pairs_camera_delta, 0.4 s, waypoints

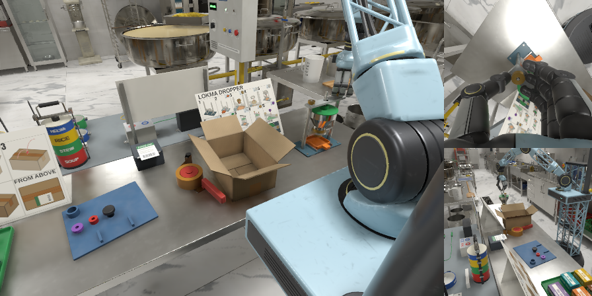R 531 -255 1086, 3 83 56, -33 54 -77, 28, tips 0 -26 176, 30 17 176, 0 25 179, -30 16 176. Camera 1470, -3 -83 -56

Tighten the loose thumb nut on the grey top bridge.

position x=+0 y=+0 z=+0 grip=+17 thumb thumb_x=+0 thumb_y=-10 thumb_z=-1 index index_x=+0 index_y=+13 index_z=+1 middle middle_x=+0 middle_y=+6 middle_z=-1 ring ring_x=+0 ring_y=+14 ring_z=+2
